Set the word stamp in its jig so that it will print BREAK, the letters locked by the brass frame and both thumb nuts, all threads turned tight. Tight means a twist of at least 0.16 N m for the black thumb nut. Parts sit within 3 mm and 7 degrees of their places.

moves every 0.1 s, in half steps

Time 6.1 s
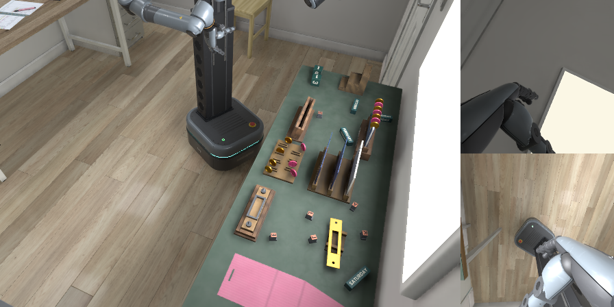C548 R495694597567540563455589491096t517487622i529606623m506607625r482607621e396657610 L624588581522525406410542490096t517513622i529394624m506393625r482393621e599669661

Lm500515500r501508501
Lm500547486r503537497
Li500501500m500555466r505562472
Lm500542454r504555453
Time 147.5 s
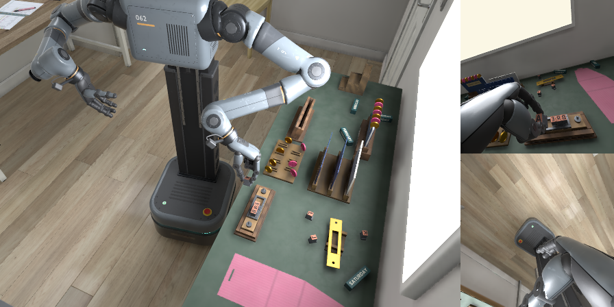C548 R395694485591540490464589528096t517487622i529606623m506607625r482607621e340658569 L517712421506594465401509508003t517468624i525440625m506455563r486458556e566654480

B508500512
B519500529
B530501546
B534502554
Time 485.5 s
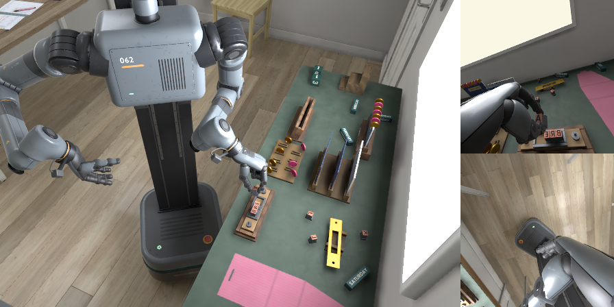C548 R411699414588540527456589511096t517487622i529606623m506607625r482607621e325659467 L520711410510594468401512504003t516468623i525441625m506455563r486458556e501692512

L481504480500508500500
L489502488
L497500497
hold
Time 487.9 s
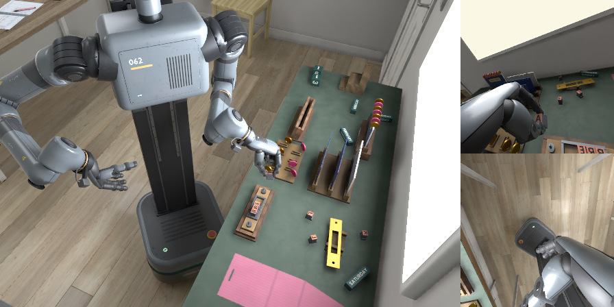C548 R424699410581540542455589504096t517487622i529606623m506607625r482607621e330659447 L534712427517594471402513485003t516468623i525441625m506455563r486458556e494691524

hold
L500500500
hold
B500500499
B500500489
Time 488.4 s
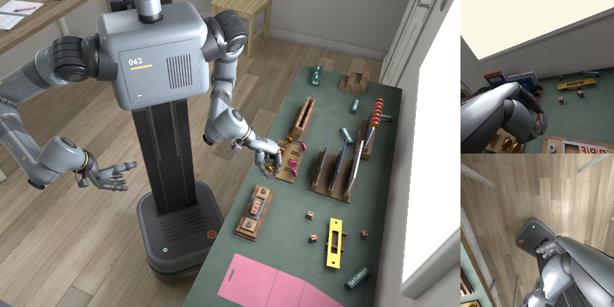C548 R424699410582540542455589504096t517487622i529606623m506607625r482607621e330659447 L534712427517594471402513485003t516468623i525441625m506455563r486458556e494691524

B500500471
R498500500 B500500454
L498498498 B500500447
B500500453
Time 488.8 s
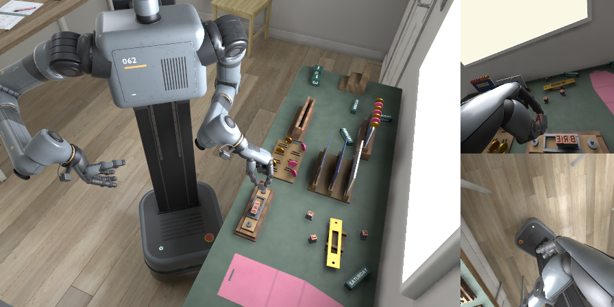C548 R414699413586540531456589510096t517487622i529606623m506607625r482607621e326659461 L525712415513594469401513498003t516468623i525441625m506455563r486458556e498691518

B500500468
hold
R504500499 L502502502
hold
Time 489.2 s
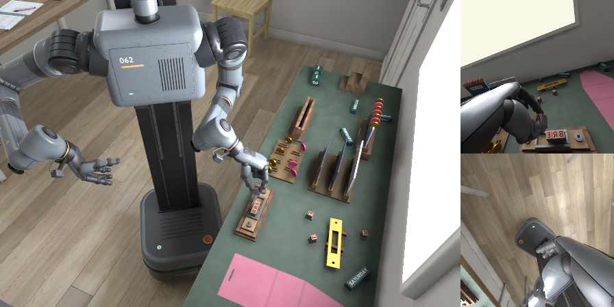C548 R411699414588540527456589511096t517487622i529606623m506607625r482607621e325659468 L522712412511594469401513502003t516468623i525441625m506455563r486458556e500691514

hold
hold
Lt505484496
hold
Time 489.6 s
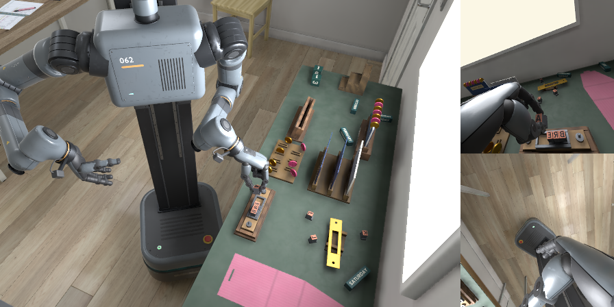C548 R411700414587540528456589511096t517487622i529606623m506607625r482607621e325659467 L522712412511594469401513502003t517468623i525441625m506455563r486458556e500691514

hold
hold
L498500498
L492498492500504500500
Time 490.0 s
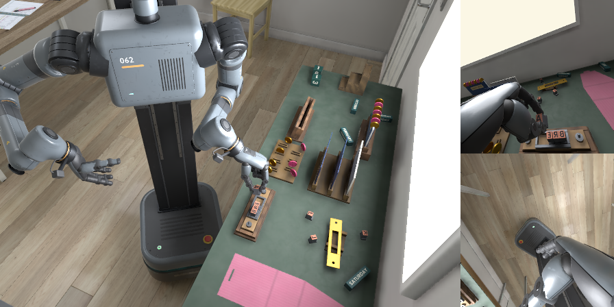C548 R411700414587540528456589511096t517487622i529606623m506607625r482607621e325659467 L522712412511594469401513502003t517468624i525441625m506455563r486458556e500691514

L484496483502506502500e514508480
L481498480500508502500e517510478
L483502479498508500500e509508486
L489504488e502504491
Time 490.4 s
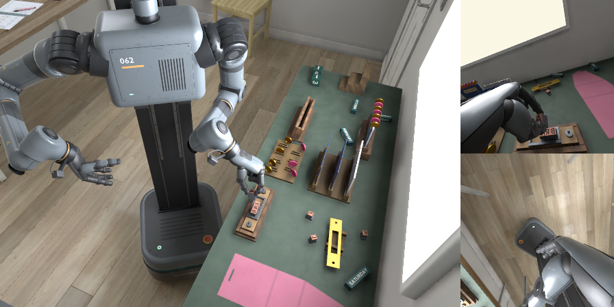C548 R411700414588540528456589511096t517487622i529606623m506607625r482607621e325659467 L518712408509594468401512508003t517468624i525441625m506455563r486458556e503693511

L495500497t503484495e501500496
Le500498500
hold
B500500502
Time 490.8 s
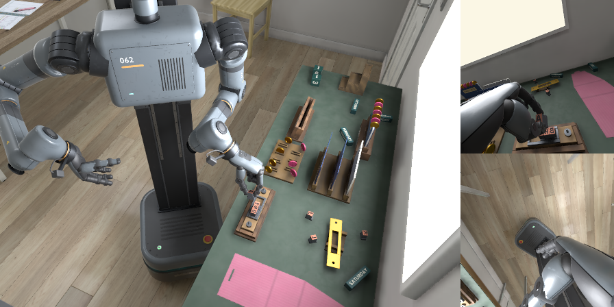C548 R411700414587540528456589511096t517487622i529606623m506607625r482607621e325659467 L518712408509594468401512508003t517468624i525441625m506455563r486458556e503693510

B500500512
B500500529
R502500500 B500500546
L504500501 B500500553
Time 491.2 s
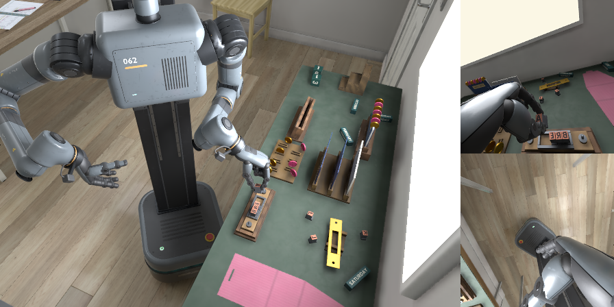C548 R418700411584540536455589507096t517487622i529606623m506607625r482607621e327659458 L525712416512594469401512498003t517468624i525441625m506455563r486458556e500693515

B500500547
L500500500 B500500532
hold
R496500501
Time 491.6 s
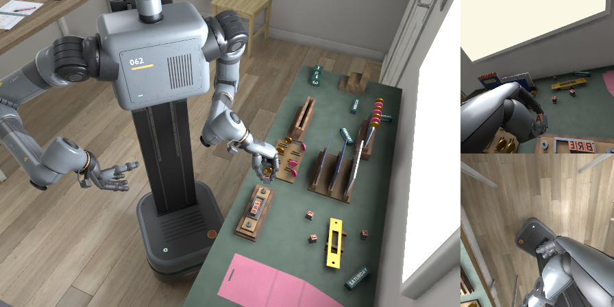C548 R425700410581540543455589503096t517487622i529606623m506607625r482607621e330659446 L531712423515594470401512490003t517468624i525441625m506455563r486458556e497693521

L498500498
hold
hold
hold
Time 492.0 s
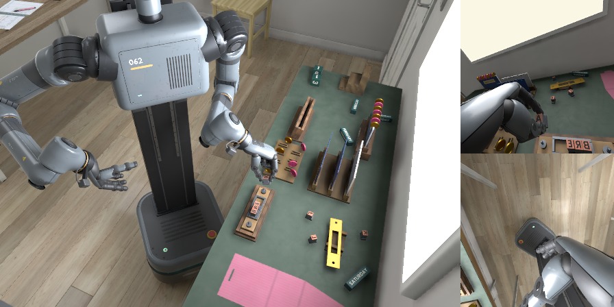C548 R424700410581540542455589504096t517487622i529606623m506607625r482607621e330659447 L530712422514594470401512490003t517468624i525441625m506455563r486458556e497693521

hold
L500500502
L507498511500496500500
L513496520502494502500
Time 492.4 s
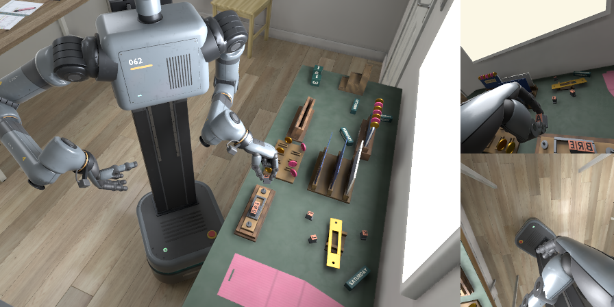C548 R424700410581540542455589504096t517487622i529606623m506607625r482607621e330659447 L531712424515594470401512489003t517468624i525441625m506455563r486458556e497693521

L516498523502494500500
L516502523500492498500
L509502514
hold
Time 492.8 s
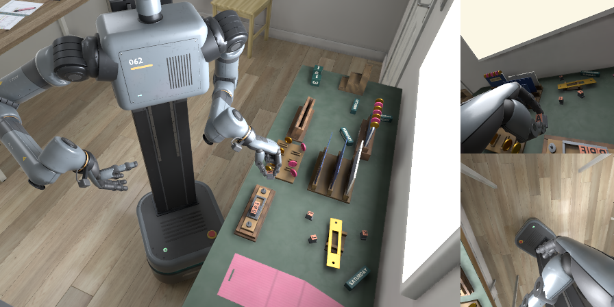C548 R424700410581540542455589504096t517487622i529606623m506607625r482607621e330659447 L534712427516594471402512485003t517468624i525441625m506455563r486458556e496691524

hold
hold
B500500494
B500500480
B500500462
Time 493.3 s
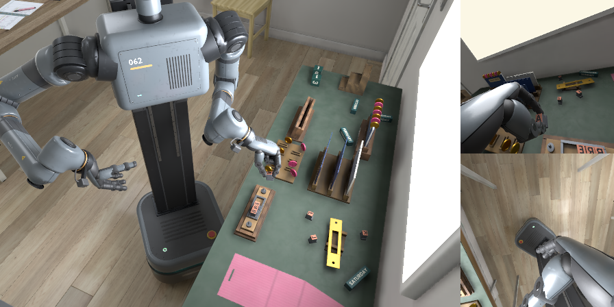C548 R423700410582540541455589504096t517487622i529606623m506607625r482607621e329659449 L533712425516594471402512487003t517468624i525441625m506455563r486458556e497691523

R498500500 L498500498 B500500449
R496500501 B500500449
B500500459
B500500478
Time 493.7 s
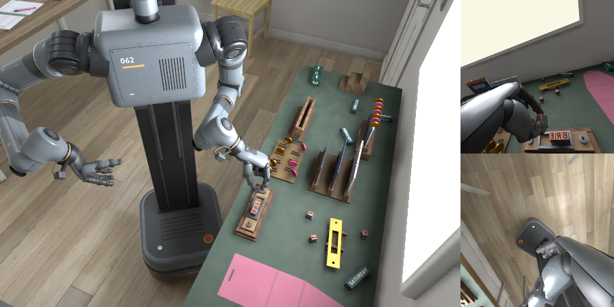C548 R411700414587540528456589511096t517487622i529606623m506607625r482607621e325659467 L522712412512594469401513501003t517468624i525441625m506455563r486458556e502691514

R504500499 L502500502
hold
hold
R500500500
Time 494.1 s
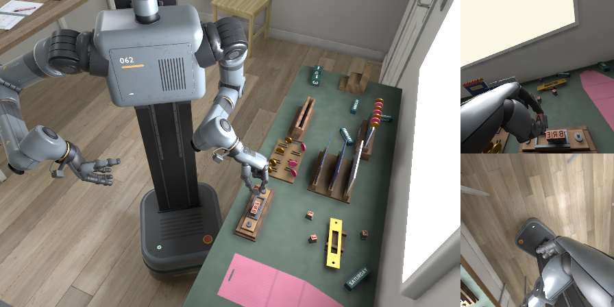C548 R411700414588540527456589511096t517487622i529606623m506607625r482607621e325659467 L522712412511594469401512502003t517468624i525441625m506455563r486458556e502691514

hold
hold
Lt503484494
hold
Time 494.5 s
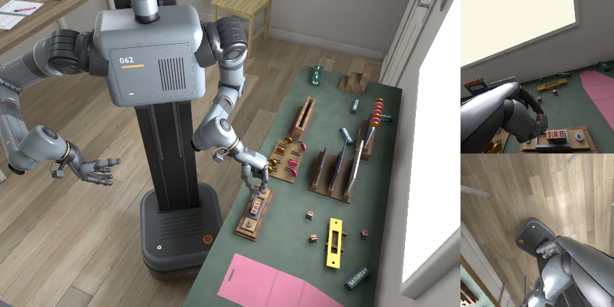C548 R411700414588540528456589511096t517487622i529606623m506607625r482607621e325659467 L522712412511594469401512502003t517468624i525441625m506455563r486458556e502691514

hold
L498500498
L492498492500504500500
L486496483500506502500
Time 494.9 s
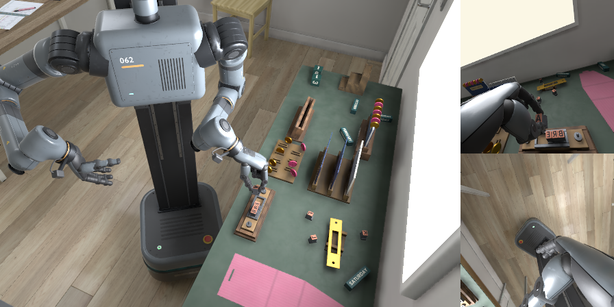C548 R411700414588540528456589511096t517487622i529606623m506607625r482607621e325659467 L521712411511594469401513503003t516468623i525441625m506455563r486458556e502692513

L481500480500508502500
L481502480500508500500
L489502488
hold
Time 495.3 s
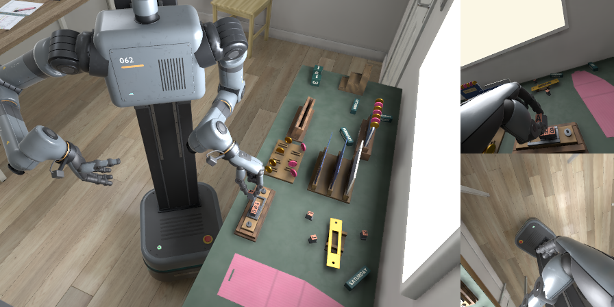C548 R411700414588540528456589511096t517487622i529606623m506607625r482607621e325659467 L518712407509594468401512508003t516468623i525441625m506455563r486458556e502693510

L500500500
hold
B500500502
B500500512
B500500529
